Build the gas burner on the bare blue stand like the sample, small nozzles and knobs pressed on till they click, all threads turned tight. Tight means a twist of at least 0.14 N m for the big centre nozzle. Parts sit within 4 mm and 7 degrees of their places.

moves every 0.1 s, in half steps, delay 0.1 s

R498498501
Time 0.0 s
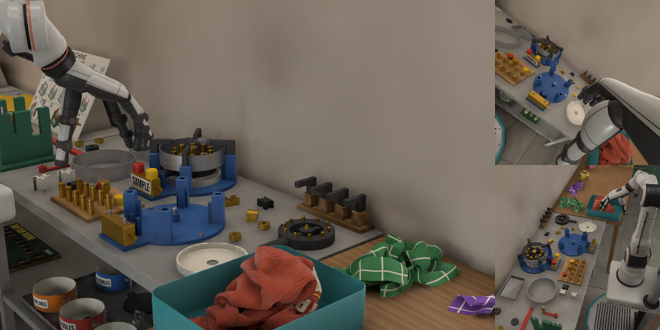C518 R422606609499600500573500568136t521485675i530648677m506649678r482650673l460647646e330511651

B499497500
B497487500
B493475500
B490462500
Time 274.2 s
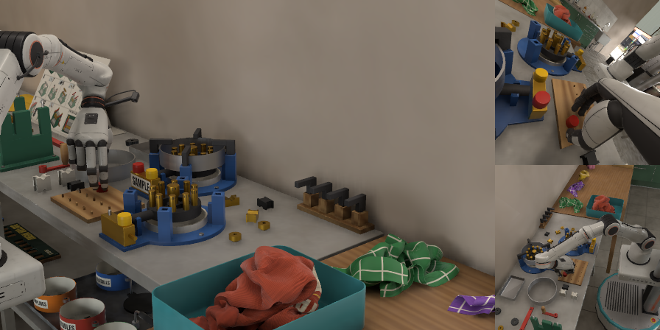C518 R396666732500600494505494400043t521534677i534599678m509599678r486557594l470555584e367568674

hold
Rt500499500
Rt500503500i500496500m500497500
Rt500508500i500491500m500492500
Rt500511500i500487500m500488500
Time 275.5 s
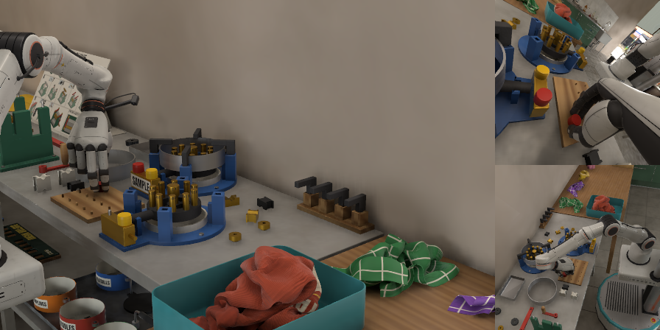C518 R396667732501600495505495400022t521543676i534587678m509588678r486557589l470556580e367568674

Rr500501496l500501497
Rr500501496l500501497
R499496496
R499476496r500501496l500501497
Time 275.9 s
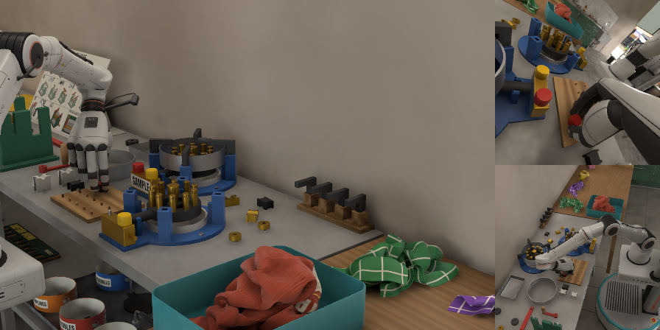C518 R396667732501600495505495400022t521543676i534586678m509588678r486558584l470558576e367568674

R500452493500502500500
R506436474500510500500r499501497l500501497
R514436446500518500500
R521450419500526500500r499502499
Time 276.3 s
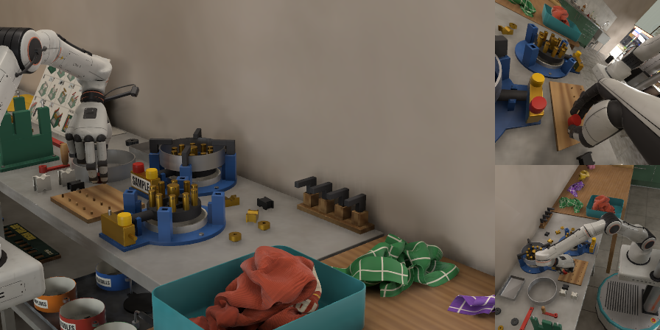C518 R397657729501600495500495400022t521543676i534586678m509588678r486559580l469559573e368561668

R525466404498532501500
R526474398498534501500
R528476397498534501500
R527476396498534501500
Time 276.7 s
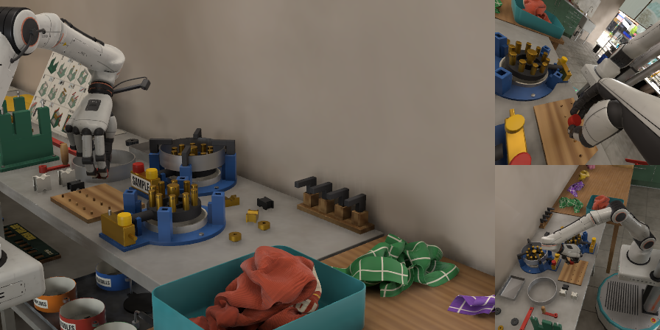C518 R402650709499600496477496403022t521543676i534586678m509588678r485560580l469559572e371548653

R527476396497536502500
R526478398497536502500
R528480397497534500500
R527484393497536500500
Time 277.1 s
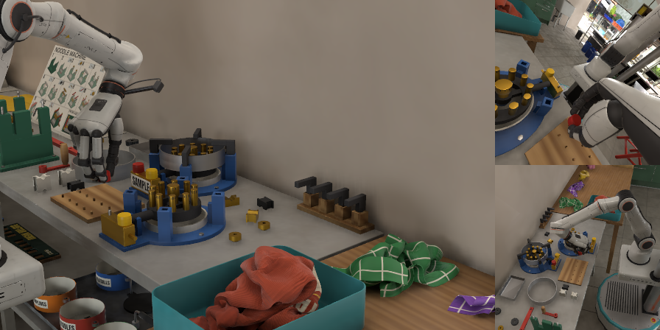C518 R408645688498600497453496412022t521543676i534586678m509588678r485560580l469559572e372540638

R526488394497536502500
R526492398497534502500
R525496407497532500500
R517506434497522500500
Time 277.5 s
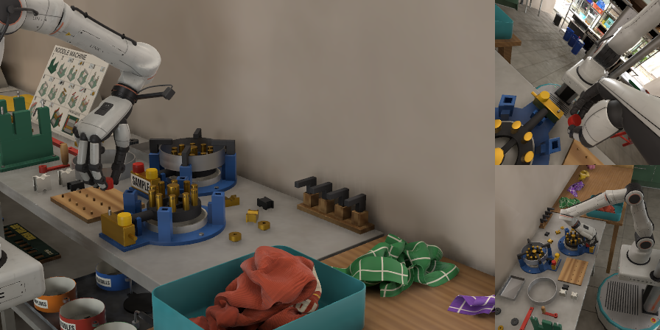C518 R414643666496600497432496427022t521543676i534586678m509588678r485560580l469559572e372536625

R509516467497510500500
R502518489
R499510496
R499502498
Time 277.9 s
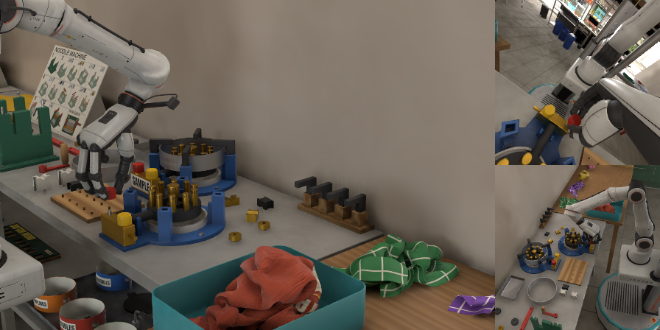C518 R416646659496600497427495432022t521543676i534586678m509588678r485560580l469559572e372536624

hold
hold
R499512496
R498526494502502499500
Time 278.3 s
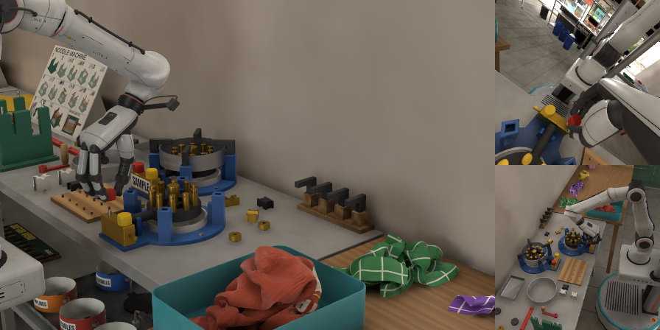C518 R416647659497600496427495432022t521543676i534586678m509588678r485560580l469559572e373536624

R498532494503502498500t503517496r500501499
R499530496
R498526497
R499520498
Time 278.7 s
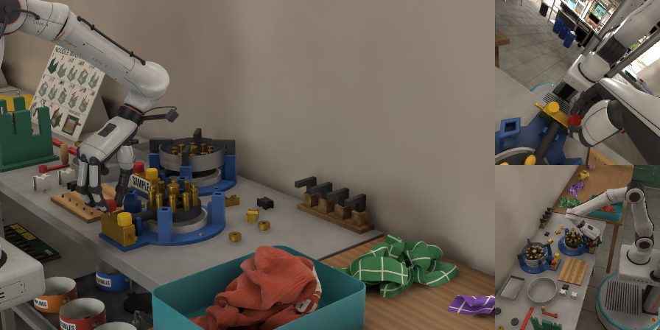C518 R415654659497600497426496433022t521544676i534587678m509588678r486561579l469559572e374537625

R500510497
R500502497
hold
hold
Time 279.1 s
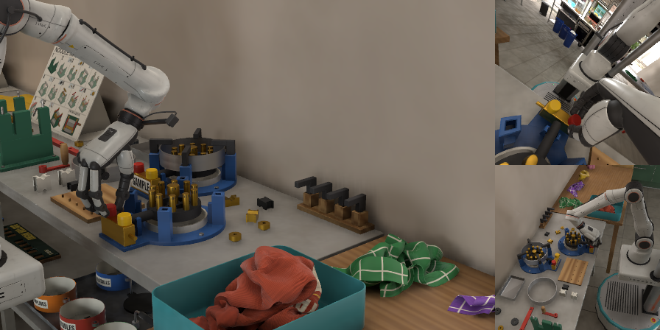C518 R415655659497600498426497433022t521543676i534586678m509588677r486561579l469559572e375537626

R499502498t504530489i498485495m499486494r500500501l501500502
R499506498t506548478i496476491m499477489
R500514497t507553474i495473489m499475487l501500501
R500524497i495473489m499474487r500500499
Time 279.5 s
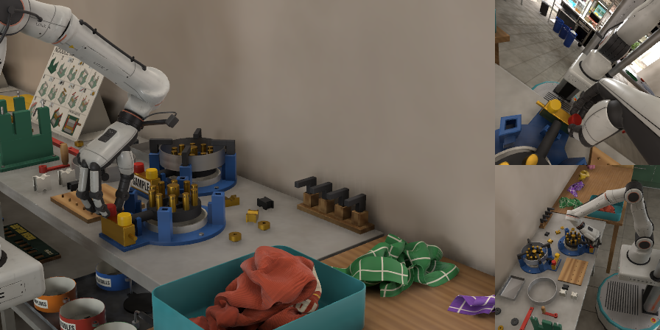C518 R415656659497600498426497433019t522546676i534585677m509587676r486561581l469559573e375537626

R500532497m499475488l500500499
R499540496
R499540496m498475489
R502536496
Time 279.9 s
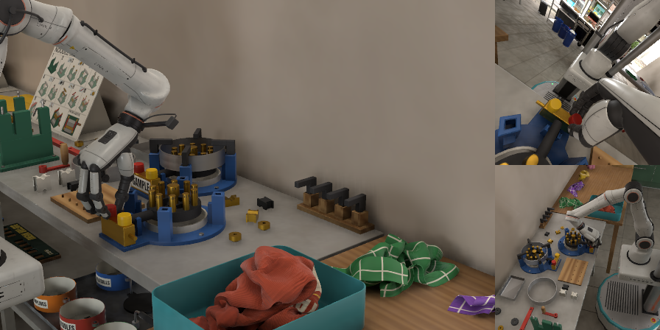C518 R415657659498600497426497433019t522545676i535584677m510586675r486561580l469559572e376537627

R502524496
R500514497
R500510497
hold
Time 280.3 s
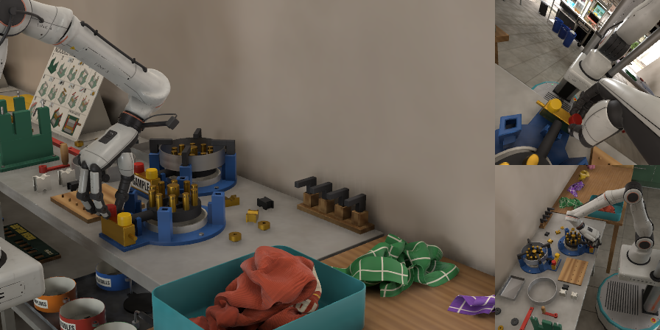C518 R415657659497600497426496433018t521545676i534584677m509587676r486561580l469559572e375538627

R499512496502498499500
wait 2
R500502497
R500494497
R500492497
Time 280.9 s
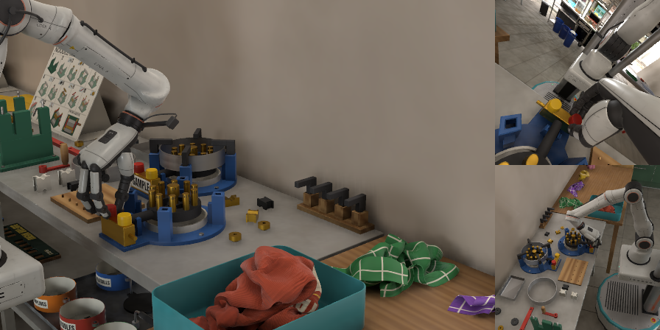C518 R415656659497600498426496433018t522545676i534584677m509586676r486561580l469559572e375537626

hold
Rt506550476i495476490m499477489
hold
Rt504538485i496482493m499483493
Rt501514496i498494498m499494498
Rt500499500i500501500m499500500
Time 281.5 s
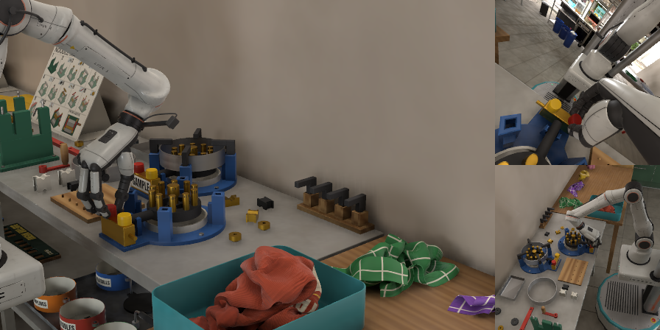C518 R415656659497600498426496432019t522545676i535584677m509586676r486561580l469559572e375537626

R500494497i500501500m500501500
Rt500499500i500502500m500502500
Rt500499500i500502500m500502500
Rt500496500i500506500m500505500r500499502l500499502
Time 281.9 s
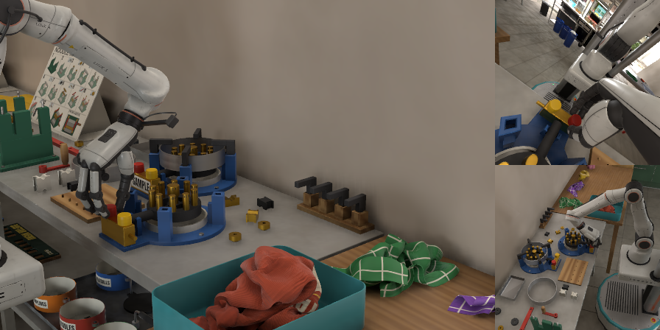C518 R415656659497600498426497432025t521541677i535587678m509589677r486561580l469559572e375537626

Rt500493499i499509500m500509500r500498506
Rt500495500i499507500r500499505l501497507
Rt500499500m500503501r500498509l501499504
R499496498t500500501i500502501l501498507
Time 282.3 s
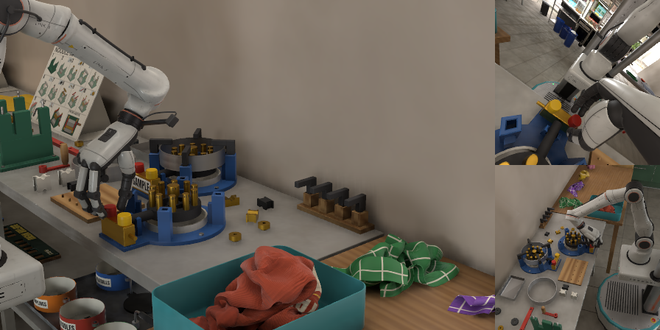C518 R415655659498600498426497432040t521535676i534596678m509598677r486559586l469557577e375537626

R502484496i500501500r500499506l501499506
R509472489l501498504
R524476471r500500502l501500502
R540490452
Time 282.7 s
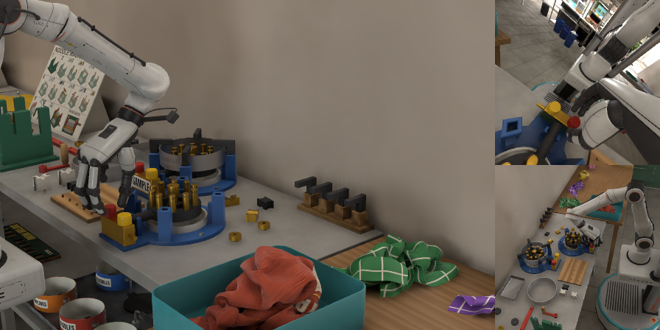C518 R417652657498600498427497432040t521535677i534597678m509597678r486557593l470555584e374536624

R545502446
R542510451
R525520470
R509526489
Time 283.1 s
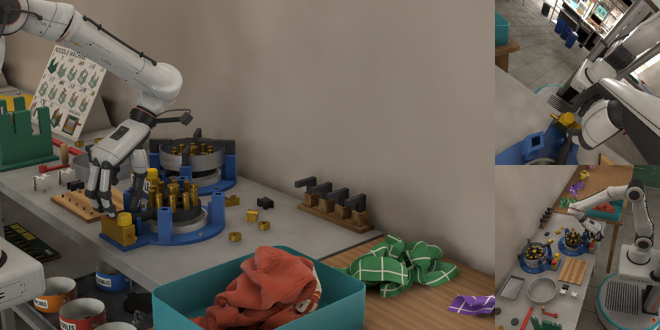C518 R426653647497600499426497432040t521535677i534597678m509597678r486557594l470555584e377537622

R500520497
hold
hold
Rt500504500i500498500m500497500
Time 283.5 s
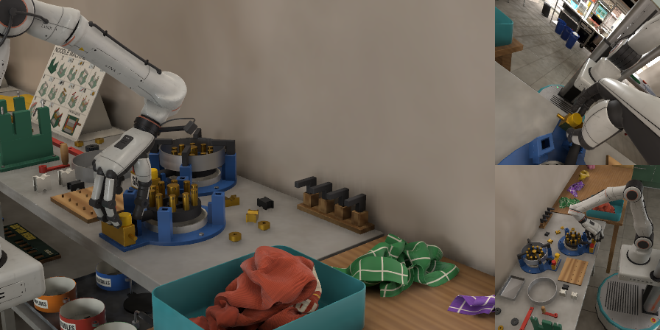C518 R427656646497600498426497432040t521535677i534597678m509597678r486557594l470555584e378537623

Rt500510500i500493500m500492500
Rt500513500i500489500m500488500
Rt500506500i500490500m500494500
Rt500501499i500499500m500499499
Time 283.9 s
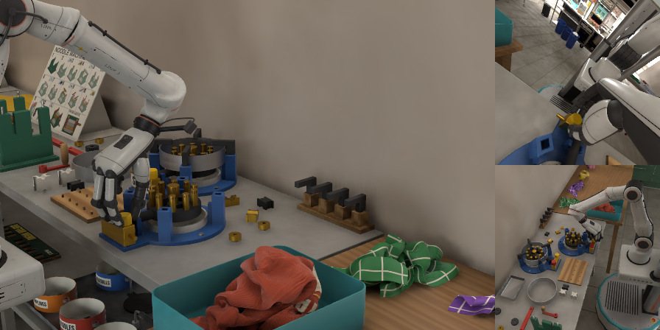C518 R426656646497600498426497432023t521545677i534590678m509590679r486557594l470555584e378537623

Rt500505498i499499499m500498498r500500499
Rt501509497i499498498m500496498r500500496l500501497
Rt501510497i499495498m500494498l501500496
Rr500500496l501501496
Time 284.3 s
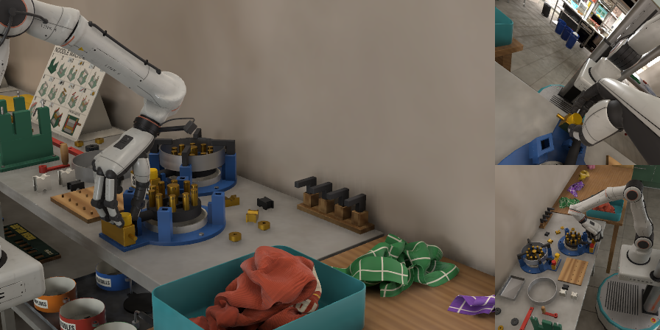C518 R426656646497600498427497432022t521546676i534590678m509590678r486557591l470556582e378537623

Rr500500496l501501496
Rr500500496
Rr500501496l500501497
Rr500501496l500501497
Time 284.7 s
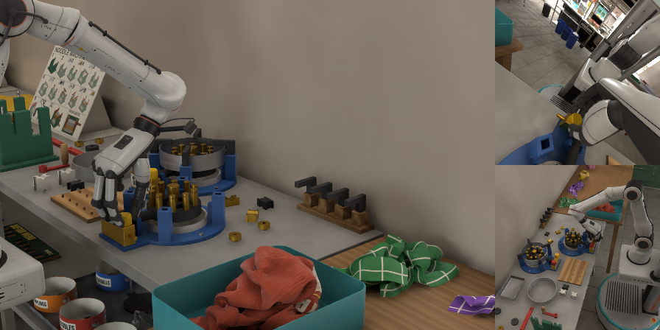C518 R426656646497600498427497432022t521546676i534590678m509590678r486557586l470557577e378537623

hold
Rr499501496l500501497
hold
hold
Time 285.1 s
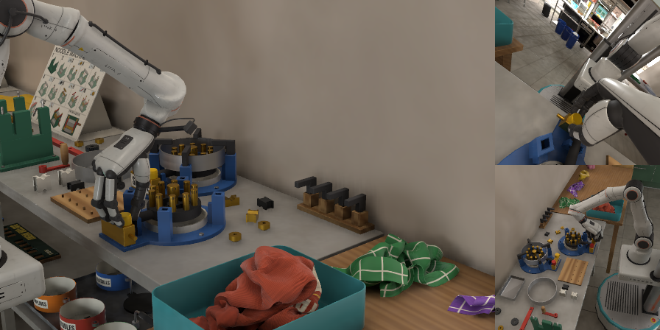C518 R426656646497600498427497432022t521546676i534590678m509590678r486559581l469559573e378537623

R498496501r500502498l500501499
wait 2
R500492500
R500486500
hold
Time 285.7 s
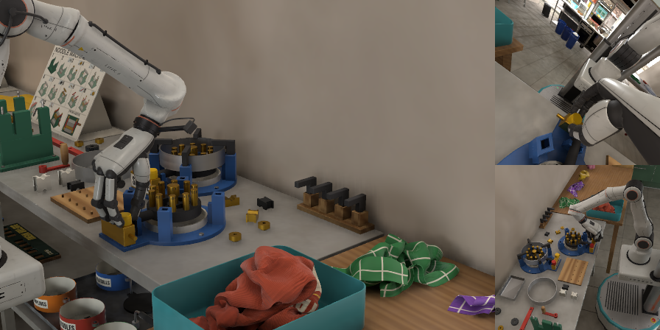C518 R426656646497600498427497432022t521546676i534590678m509590678r486560580l469560572e378537623

hold
hold
Rt500504499i499497499m500496498
Rt500499500i500499500m500499500
Ri500501500m500501500
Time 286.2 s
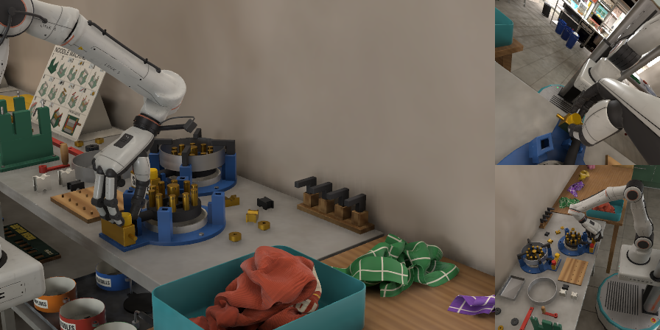C518 R427655646498600498427497432024t521546676i534591678m509591679r486560580l469560572e378537622

Rt500499500i500501500m500501500
Rt500498500i500502500m500502500
Rt500497500i500503500m500502500
Rt500494500i499505500m500505499r500500504l501497503
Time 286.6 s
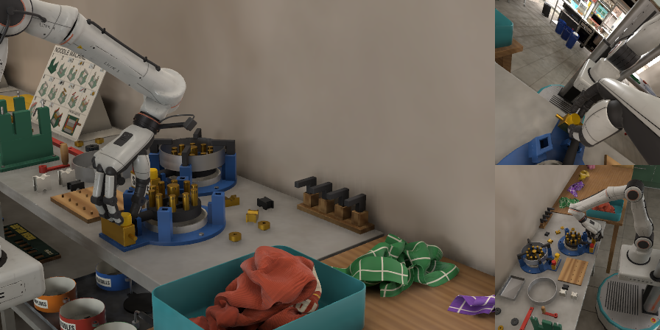C518 R427654647498600498427497432028t521544676i535593678m509594679r486560580l469560572e378537622

Rt500494500i499503500m500503499r500498505l500498504
Ri499501500r500496506l501497508
Ri500499500r500498508l500499505
R499484498m500499500
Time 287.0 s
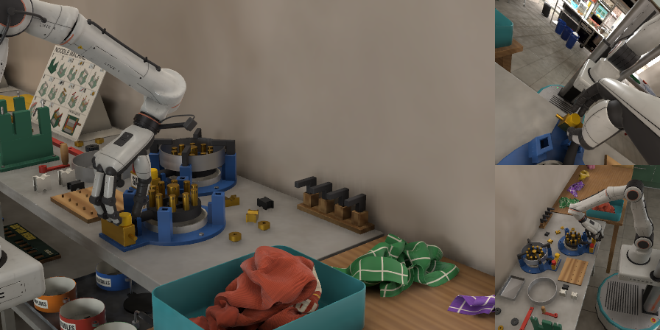C518 R427654647498600498427497432038t521537676i534597678m509597678r486557586l469556579e378537622

R499460498r500501505l501500502
R492448510500494500500t500504501i500494500m500494500r500500504l501499504
R483454534497482502500
R473468556495472503500t500505500i500494500m500494499
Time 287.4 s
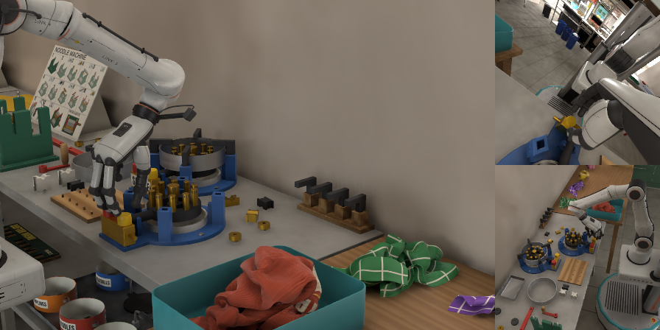C518 R426646648497600498429497430032t521539677i534593678m509593679r486557593l470555583e374535621

R468490566495468503500t500506500i500496500m500495500
R466502570495466503500t500504499i500497499m500497499r500500499
R466504570495466503500t500502500i500498500m500498500r499500500
R466502570497466502500t500501500
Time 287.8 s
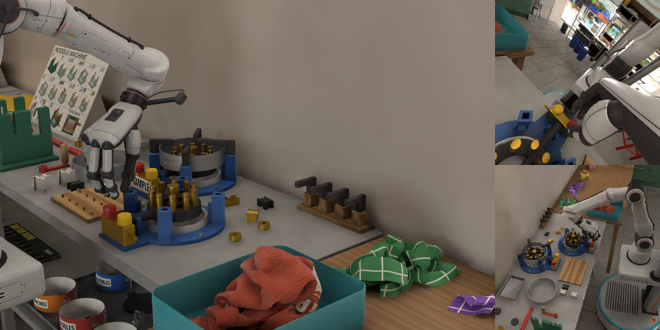C518 R419644662496600493448492415021t521545677i534587678m509587678r486557594l470555584e373537629

R468502569497466502500
R468502569497466502500
R468504569497466502500
R467504567497466502500
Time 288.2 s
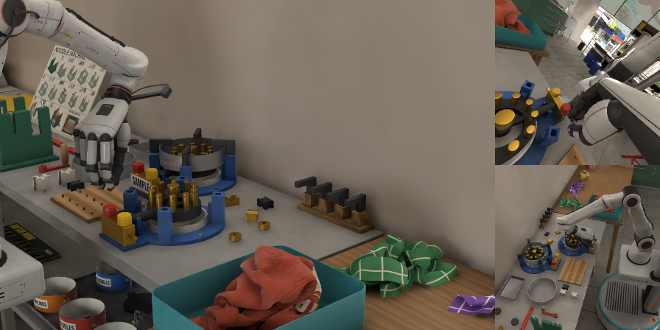C518 R412645678497599488472488405020t521546677i534587678m509587678r485557594l470555584e371541639

R467504567496466501500
R465504569496464501500
R465504569497464500500
R467504567497466500500
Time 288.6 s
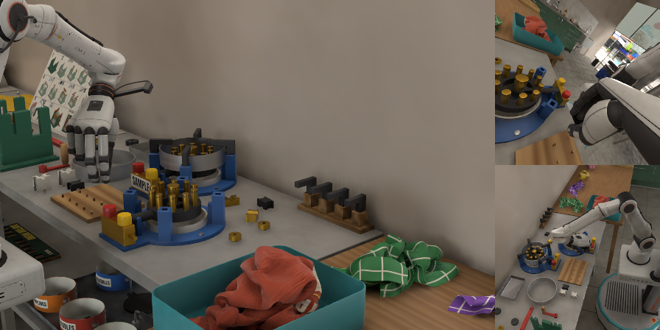C518 R406646691499599484495484401020t521546677i534587678m509587678r485557594l470555584e368544647

R468504566497466500500
R467504567497466500500
R467504567497466500500
R466506566497466500500
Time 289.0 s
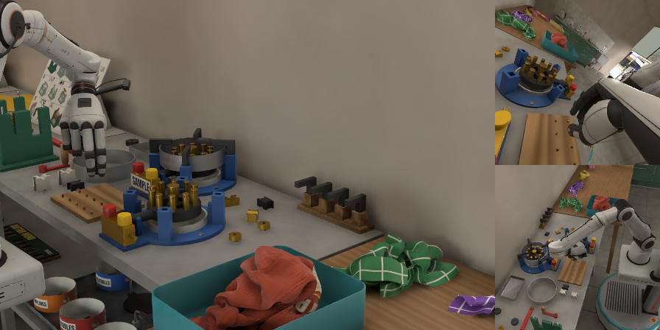C518 R398647708505598480523479405020t521546677i534587678m509587678r485557594l470555584e361551659

R467506565496466498500
R466504566498466497500
R467504567498464497500
R467504567498464497500
